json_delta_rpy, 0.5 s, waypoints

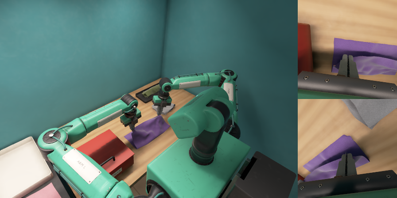R 483 -277 83, 2 16 -99, -49 -86 -15, 2. L 499 -64 85, 6 -12 -99, -7 -99 11, 2. Base. Camera -63 374 841, 56 -56 -61, -69 -72 3

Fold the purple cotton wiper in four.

{"right": {"position": {"x": 18.7, "y": -2.3, "z": -31.6}, "rotation": {"roll": -1.3, "pitch": 0.0, "yaw": -6.0}, "grip": 0.03}, "left": {"position": {"x": 20.9, "y": -1.5, "z": -32.0}, "rotation": {"roll": 1.3, "pitch": -1.4, "yaw": 1.0}, "grip": 0.03}}
